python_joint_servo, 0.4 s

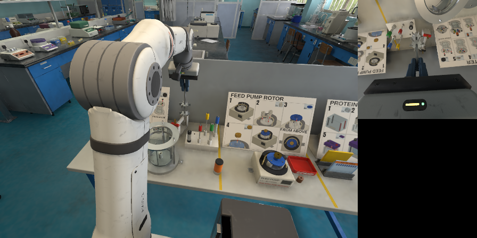R joints 93 14 85 0 60 -1, 24 -582 1132, -3 -35 -94, 100 -4 -1, 7. Torso joints 412. Base. Head -80 37. Camera -62 64 1458, 14 -78 -60, -98 -17 0
arm.servo_j([1.631, 0.242, 1.488, -0.005, 1.050, -0.018])
arm.gripper.move(0.007)
torso.move(0.412)
base.move(0.000, 0.000, 0.000)
head.move(-1.397, 0.649)

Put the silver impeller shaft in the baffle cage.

arm.servo_j([1.511, 0.060, 1.653, -0.040, 1.071, 0.105])
arm.gripper.move(0.000)
base.move(0.000, 0.000, -0.001)
